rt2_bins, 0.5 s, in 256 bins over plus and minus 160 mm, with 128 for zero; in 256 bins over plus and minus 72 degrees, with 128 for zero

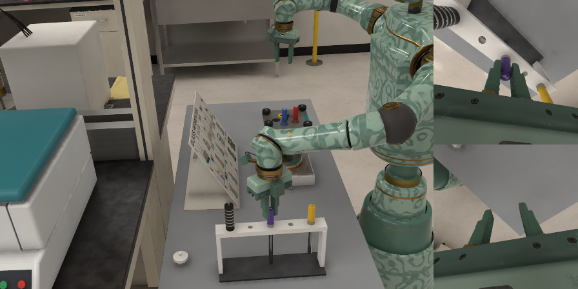R 389 -365 341, 0 0 -100, 88 -48 0, 44. L 522 421 202, -1 1 -100, -87 -49 0, 17. Base. Camera 616 1402 982, 3 -87 -50, -100 0 -6

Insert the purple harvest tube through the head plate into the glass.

0 128 128 128 128 128 128 153 128 128 196 128 128 128 255 128 128 128
